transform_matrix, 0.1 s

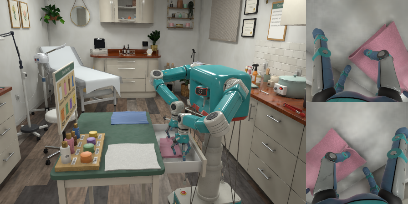R 292 -8 742, 7 0 -100, -99 11 -7, 46, tips 0 -30 123, 96 0 109, 0 30 123, -96 0 108. L 322 208 738, 8 -1 -100, 99 -10 8, 47, tips 0 30 123, 90 0 114, 0 -30 123, -96 0 108. Base. Camera 783 1386 1426, -23 -93 -29, -97 23 2
right matrix: -0.114 -0.991 0.073 0.292 -0.994 0.114 -0.001 -0.008 -0.008 -0.073 -0.997 0.742; gripper: 0.046; thumb: 0.000 -0.030 0.123; index: 0.096 0.000 0.109; middle: 0.000 0.030 0.123; ring: -0.096 0.000 0.108
left matrix: 0.101 0.992 0.076 0.322 0.995 -0.101 -0.005 0.208 0.002 0.076 -0.997 0.738; gripper: 0.047; thumb: 0.000 0.030 0.123; index: 0.090 0.000 0.114; middle: 0.000 -0.030 0.123; ring: -0.096 0.000 0.108
base: 0.000 0.000 0.000

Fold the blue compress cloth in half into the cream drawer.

right matrix: -0.113 -0.993 0.041 0.292 -0.994 0.113 -0.003 -0.008 -0.002 -0.042 -0.999 0.748; index: 0.097 0.000 0.108; middle: 0.000 0.029 0.123; ring: -0.097 0.000 0.109
left matrix: 0.102 0.994 0.041 0.322 0.995 -0.102 -0.003 0.207 0.001 0.041 -0.999 0.745; gripper: 0.046; index: 0.093 0.000 0.111; ring: -0.096 0.000 0.109
